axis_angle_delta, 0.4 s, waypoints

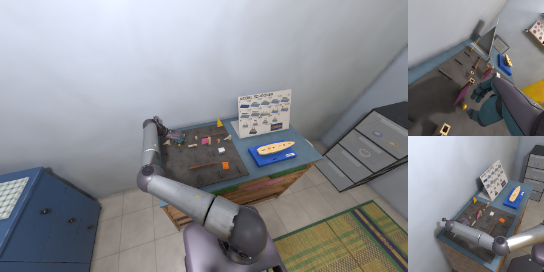R 678 127 63, 0 -9 -100, 0 -100 9, 20, tips 15 29 125, 24 64 125, 6 64 126, -10 40 66, -21 39 59. Base. Head -16 47. Camera 37 134 808, 64 -19 -74, -27 -96 1

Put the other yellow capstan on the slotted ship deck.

position: 0.8 -0.2 -4.1; rotation: 0.74 0.41 -0.53 1.1; gripper: 2.0; thumb: 0.0 0.0 0.0; index: 0.0 0.1 0.0; middle: 0.0 0.0 0.0; ring: 0.0 0.0 0.0; little: -0.1 0.0 -0.1
